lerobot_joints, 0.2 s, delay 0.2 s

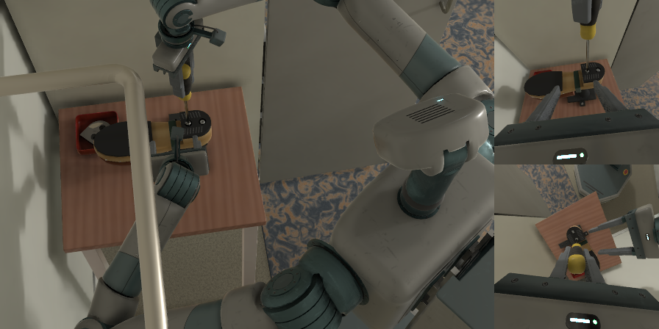R joints 97 9 -82 84 96 -100 -125, 613 40 346, 0 0 -100, -36 93 0, 31. L joints 43 42 -48 136 -142 80 37, 576 111 218, 61 -41 -68, -56 -83 0, 84. Torso joints 710. Base. Camera -95 530 1586, 34 -33 -88, -68 -73 1
{"right_j1.pos": 97.3, "right_j2.pos": 9.0, "right_j3.pos": -81.6, "right_j4.pos": 83.8, "right_j5.pos": 95.8, "right_j6.pos": -100.0, "right_j7.pos": -125.3, "right_grip.pos": 24, "left_j1.pos": 42.7, "left_j2.pos": 41.8, "left_j3.pos": -48.4, "left_j4.pos": 136.2, "left_j5.pos": -141.5, "left_j6.pos": 79.8, "left_j7.pos": 37.4, "left_grip.pos": 66, "t1.pos": 709.8, "forward.pos": 0.0, "left.pos": 0.0, "turn_left.pos": 0.0}

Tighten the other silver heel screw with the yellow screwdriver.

{"right_j1.pos": 98.6, "right_j2.pos": 8.8, "right_j3.pos": -84.4, "right_j4.pos": 83.1, "right_j5.pos": 97.4, "right_j6.pos": -98.2, "right_j7.pos": -75.2, "right_grip.pos": 0, "left_j1.pos": 42.5, "left_j2.pos": 41.8, "left_j3.pos": -48.4, "left_j4.pos": 136.0, "left_j5.pos": -141.6, "left_j6.pos": 79.5, "left_j7.pos": 37.3, "left_grip.pos": 66, "t1.pos": 710.7, "forward.pos": 0.0, "left.pos": -0.1, "turn_left.pos": 0.0}
